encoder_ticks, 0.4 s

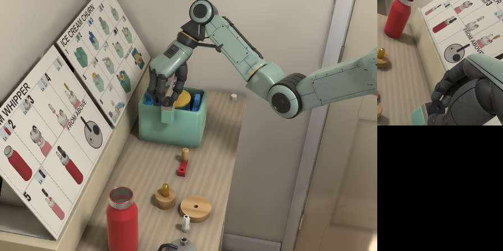R joints 20 43 74 39 -105 -65, 714 -95 193, 1 2 -100, 50 86 3, 21, tips 19 36 148, 31 75 150, 8 76 150, -13 48 76. Torso joints 717. Camera 184 1074 1068, 29 -74 -60, -92 -40 4
2278,2533,2893,2496,855,1304,21,19,36,148,31,75,150,8,76,150,-13,48,76,717

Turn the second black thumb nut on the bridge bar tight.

2243,2415,3115,2317,979,1692,6,21,52,144,30,68,148,8,68,147,-13,50,71,717
